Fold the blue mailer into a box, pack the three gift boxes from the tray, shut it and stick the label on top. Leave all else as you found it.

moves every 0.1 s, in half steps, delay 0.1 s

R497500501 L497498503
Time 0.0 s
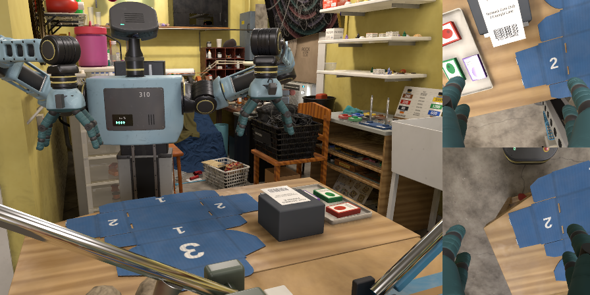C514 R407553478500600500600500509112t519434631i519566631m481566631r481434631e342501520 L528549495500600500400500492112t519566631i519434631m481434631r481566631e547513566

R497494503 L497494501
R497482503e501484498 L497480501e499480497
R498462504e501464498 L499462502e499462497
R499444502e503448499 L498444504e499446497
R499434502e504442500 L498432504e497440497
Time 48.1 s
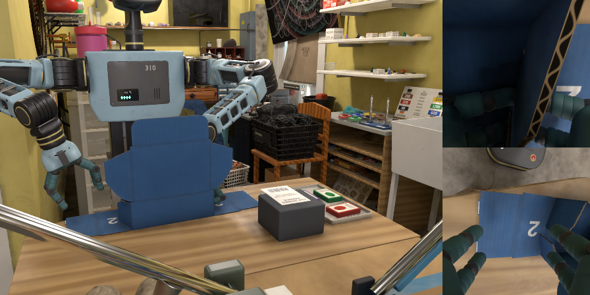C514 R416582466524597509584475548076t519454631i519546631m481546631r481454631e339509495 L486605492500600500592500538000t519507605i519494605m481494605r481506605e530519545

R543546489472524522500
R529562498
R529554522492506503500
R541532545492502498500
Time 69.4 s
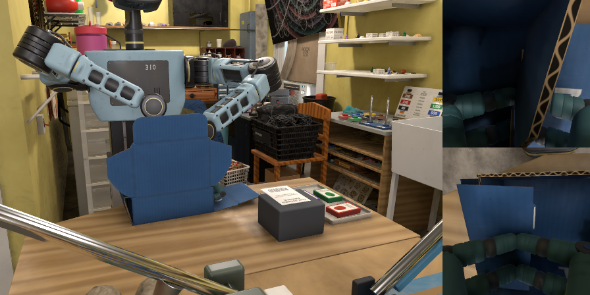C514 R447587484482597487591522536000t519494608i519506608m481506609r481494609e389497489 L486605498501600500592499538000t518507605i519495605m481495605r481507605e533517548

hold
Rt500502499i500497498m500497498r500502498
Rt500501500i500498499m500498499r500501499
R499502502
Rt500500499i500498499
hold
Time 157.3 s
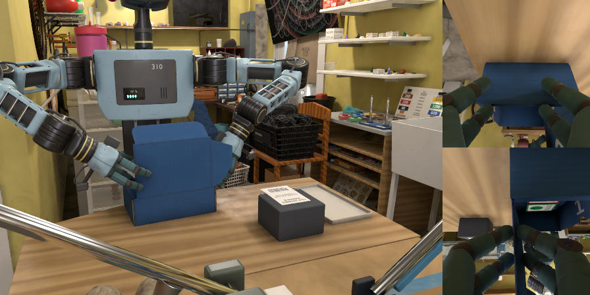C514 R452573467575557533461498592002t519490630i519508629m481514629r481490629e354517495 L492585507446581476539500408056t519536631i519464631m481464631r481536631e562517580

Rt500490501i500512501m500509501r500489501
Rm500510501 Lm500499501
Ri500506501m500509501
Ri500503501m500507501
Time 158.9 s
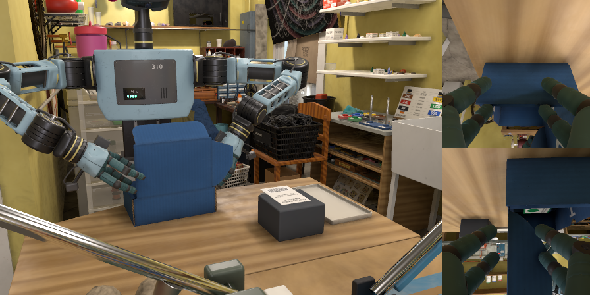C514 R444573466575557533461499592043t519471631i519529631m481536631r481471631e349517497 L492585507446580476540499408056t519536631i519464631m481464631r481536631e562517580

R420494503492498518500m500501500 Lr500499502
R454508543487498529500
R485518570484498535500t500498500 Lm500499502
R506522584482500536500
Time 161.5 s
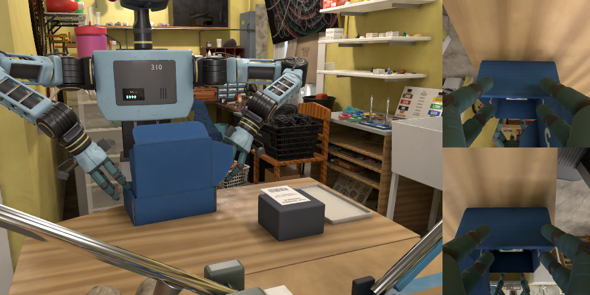C514 R433584482553582523460500592056t519464631i519536631m481537631r481464631e342508501 L502579504440576475540502408045t519532630i519470631m481470631r481530631e562517587

R501524503m500499500e512502492 L601494438484498535500t500502501
R501524503 L593492431486498531500r500502500
Rm500500501r500500501 L573480417490498522500e497502435
L550468411494500513500
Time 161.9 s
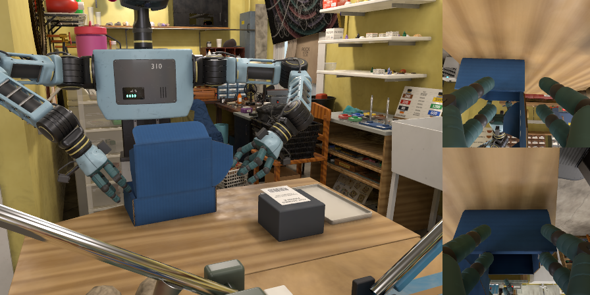C514 R433585482554581523460500592056t519464631i519536631m481536630r481464630e342508501 L516578496428562471539502408050t519533631i519467631m481468631r481533631e562518583

Rm500499502 L526470433
L510482463
Rr500499502
Rm500498503
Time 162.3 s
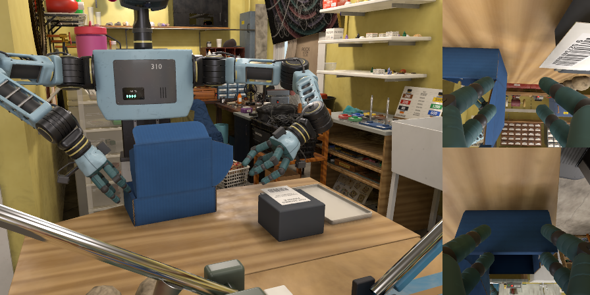C514 R433585482554581523460500592056t519464631i519536631m481537630r481465630e342508501 L522574484424557469539502408050t519533631i519467631m481467631r481533631e561518573

Rr500499502
hold
L503502499
L496502498
L465500495498498499500
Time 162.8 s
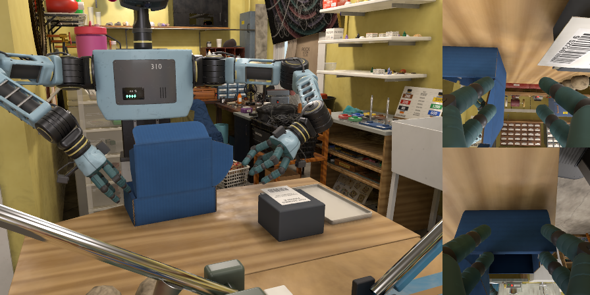C514 R433585482554580524460500592056t519464631i519536631m481536631r481464631e342508501 L522573484424558469539502408050t519533631i519467631m481467631r481533631e561518573

L432500495
Rm500498501 L421498514
L429498540
L434498549
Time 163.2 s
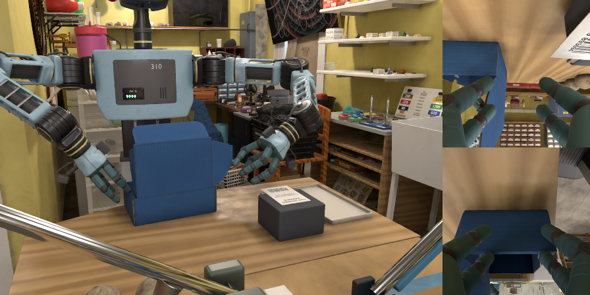C514 R433585482554580524460500592056t519464631i519536631m481536631r481464631e342508501 L512573484425558468540501408050t519533631i519467631m481468631r481533631e561517575

L427500544t500499500i500501500m500501500r500499500
L419500518t500495499i500506499m500506499r500493499
L417500495t500492498i500512498m500510498r500487498
L422500469t500489498i500517497m500513498r500483497
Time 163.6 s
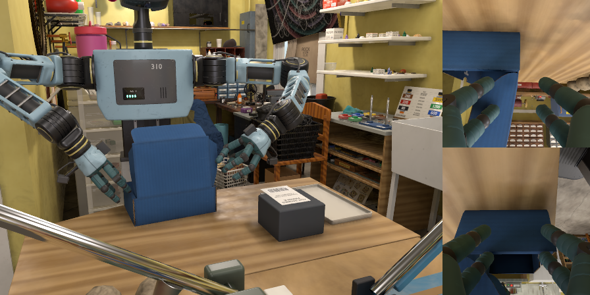C514 R433585482554581524460500592056t519464631i519536631m481536631r481464631e342508501 L502573490425558468540501409048t519532631i519468631m481473630r481532631e562517578

L434502452i500512498m500509499r500488498
L457502459t500491498i500512497m500511498r500488497
Lt500496500i500504500m500504500r500496500
L493500490t500497501m500502501
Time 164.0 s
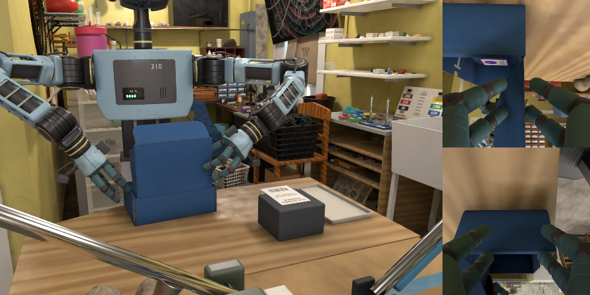C514 R433585482554581524460500592056t519464631i519536631m481536631r481464631e342508501 L491573485425558468540501408022t519521629i519483628m481484628r481516628e560518569

Lt500498501i500501501m500502501r500499501
Lt500496500i500504500m500505500r500496500
Lt500495499i500506499m500508499r500494499
Lt500494498i500507498m500509497r500492497
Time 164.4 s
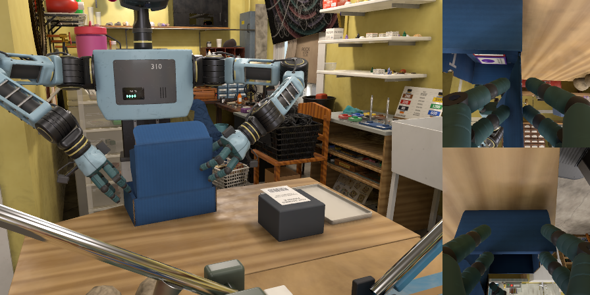C514 R433585482554581524460500592056t519464631i519536631m481536631r481464631e342508501 L490573484425557468540501408013t519516629i519487628m481486629r481514629e560518568

Rm500498501 Lt500494499i500508498m500510497r500491497
Lt500494498i500508497m500511496r500490496
Rr500499500 Lt500495499i500507498m500511496r500490496
Lt500495499r500490497
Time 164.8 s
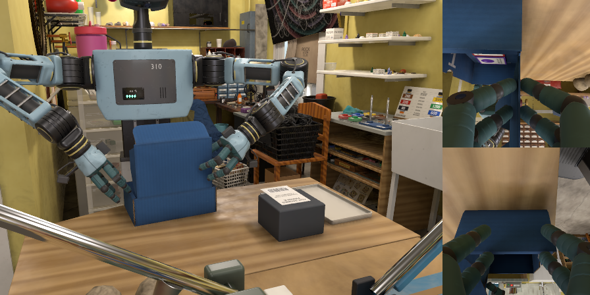C514 R433585482554580524460500592056t519464631i519536631m481536631r481464631e342508501 L489573483425558468540501408002t519511628i519493627m481490628r481510628e560518567

L503500499
R506520505498502505500 Lm500510496e500492496
Li500506498
Rr500500501
Li500506497r500491496
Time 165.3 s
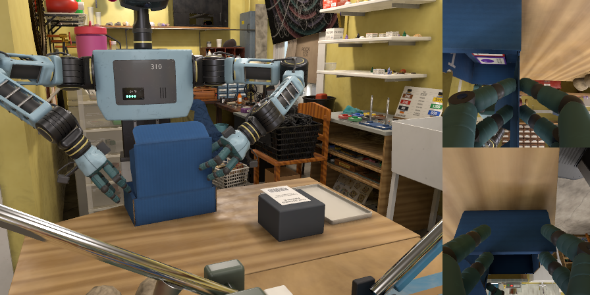C514 R433585482554581524460500592056t519464631i519536631m481536631r481464631e342508501 L490573483425558468540501408000t519510629i519493628m481490629r481509629e560517567

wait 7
Lt500497499i500505498m500508497r500493497
Lt500499499i500502499m500503499r500498499
Lt500501500i500499500m500499500r500501500
L502502501t500503500i500497500m500497500r500503500
Lt500505500i500495500m500495500r500505500
Rr500501502 Lt500510501i500488502m500491501r500510501
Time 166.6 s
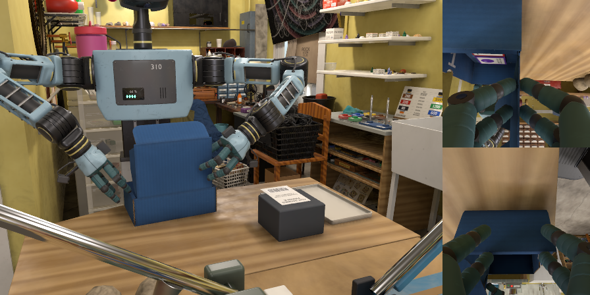C514 R433585482554581524460500592056t519464631i519536631m481536631r481464631e342508501 L490573483425558468540501408004t519512629i519492628m481488629r481511629e560517567

Lt500508502i500488503m500490501r500510502
Rm500499502 Lt500506502m500490502
Rr500501501 Lm500492501r500504501
R506522505 L502500501i500497501m500494501
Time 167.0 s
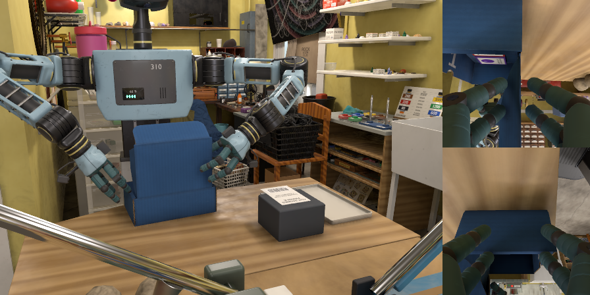C514 R433585482554581523460500592056t519464631i519536631m481536631r481464632e342508501 L490573483425558468540501408023t519520630i519481630m481478630r481520630e560517567

Lt500501500
Rm500498501 Lm500499500
Lt500506500i500494500m500496500r500506500
L504500502
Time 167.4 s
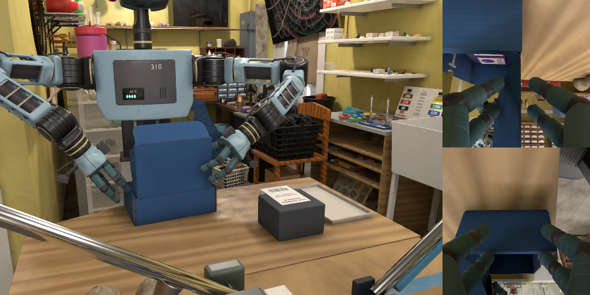C514 R433585482554581523460500592056t519464631i519536631m481537631r481464632e342508501 L490573484425558468540501408027t519522631i519479631m481473631r481522631e560517567

Rr500499500 Li500495500r500505500
hold
L506502505t500503500i500496500m500497500r500504500
Rm500498501 L527500523t500503500
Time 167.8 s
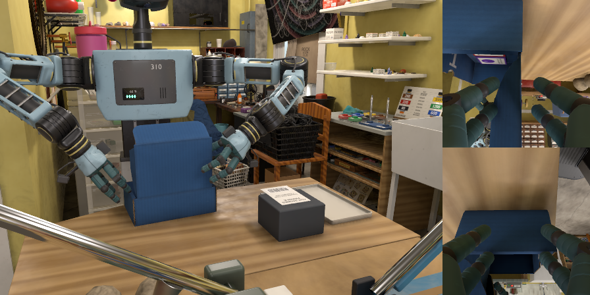C514 R433585482554581523460500592056t519464631i519536631m481536631r481464631e342508501 L490573484425558468540501408038t519527631i519473631m481469631r481527631e560517568

L555500543
L588492553
Rr500500501 L605480550501502498500t500505500i500495500m500498500r500504500
L593456538509502484500m500499500r500504500
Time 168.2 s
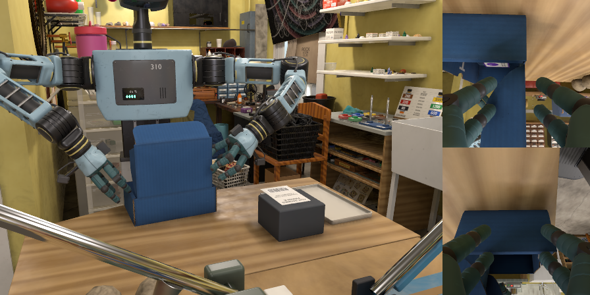C514 R433585482554581524460500592056t519464631i519536631m481536631r481464631e342508501 L497573489425558468540501408043t519530631i519470631m481467631r481530631e561517575

L566432524518504466500
Rm500498502 L523416506528504449500
L489408491534504436500
L464404482537502429500
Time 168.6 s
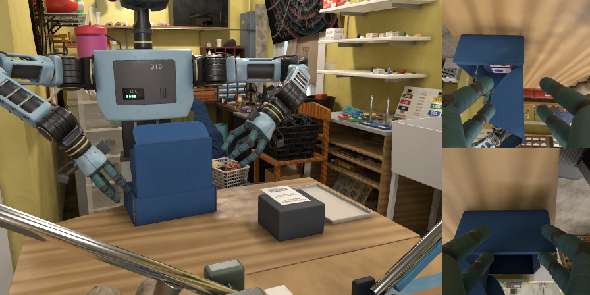C514 R433585482554581524460500592056t519464631i519536631m481536631r481464631e342508501 L508562494436573476538503408052t519534631i519466631m481466631r481533631e562512579

L456402476536502426500e460406372
L446400473536502426500e435392358
L440404468535502428500e410388355
L421422457530502439500e387402358
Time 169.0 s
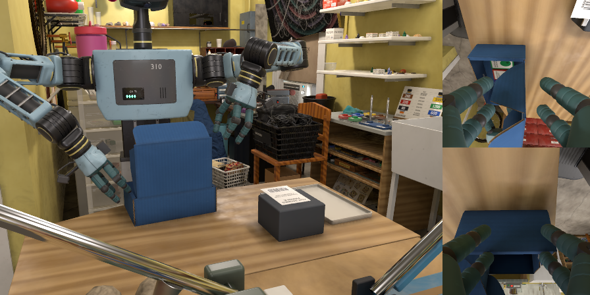C514 R433585482554581524460500592056t519464631i519536631m481536631r481464631e342508501 L503549492466594492538506408052t519534631i519466631m481466631r481534631e557501563

Rm500497501 L406442446521502455500
L392468438512502473500
L388488433
L387502431
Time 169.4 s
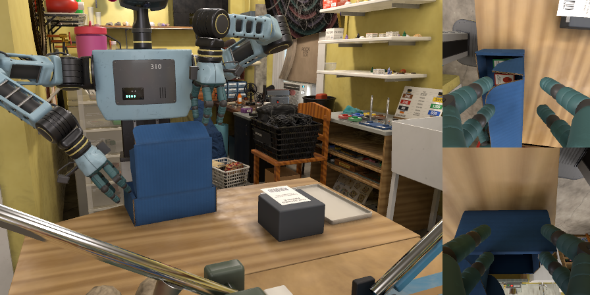C514 R433585482554581524460500592056t519464631i519536631m481536631r481464631e343508501 L489538484495600507539508408052t519534631i519466631m481466631r481534631e537487541

L395506432
L426506451
L460504473
hold
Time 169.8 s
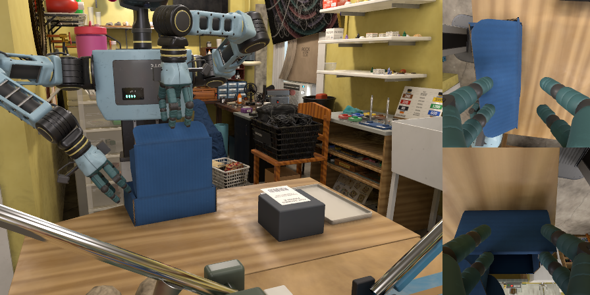C514 R433585482554581524460500592056t519464631i519536631m481536631r481464631e343508501 L471538473498600508539508408052t519534631i519466631m481466631r481534631e520487529

hold
L504502500
hold
hold
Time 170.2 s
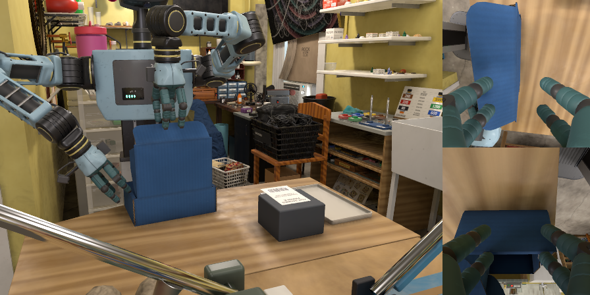C514 R433585482554581524460500592056t519464631i519536631m481536631r481464631e342508501 L469538472497600507539508408052t519534631i519466631m481466631r481534631e518487528

hold
L505502498
L508502497
hold
hold
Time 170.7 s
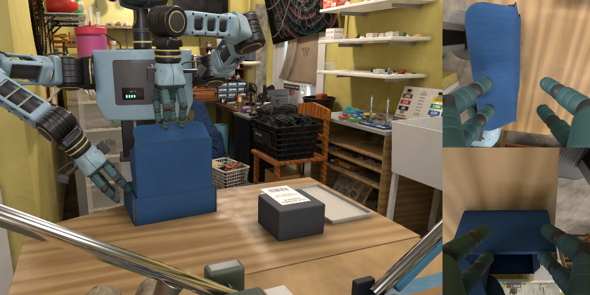C514 R433585482554581524460500592056t519464631i519536631m481536631r481464631e342508501 L469538472497600507539508408052t519534631i519466631m481466631r481534631e518488528

hold
L497526516504498502500t500498500i500502500m500502500r500498500
Rm500497502 L489552533507498503500i500504500m500504500r500496500
L485574542509498504500t500492499i500512498m500512498r500489498
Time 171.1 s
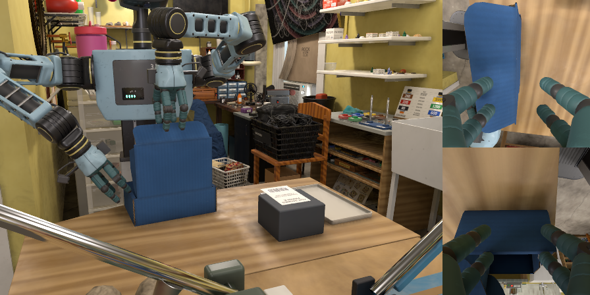C514 R433585482554581524460500592056t519464631i519536631m481536631r481464631e342508501 L469540473497600508540509409051t519534631i519467631m481467631r481533631e519488528

L486580544505500502500t500495500i500505500m500505500r500495500
L483574547491500496500t500498500m500503500
Rr500501501 L480566554473500488500t500495499i500507499m500508499r500492499e522482519
L475560564460500482500t500490498i500515496m500516496r500485496
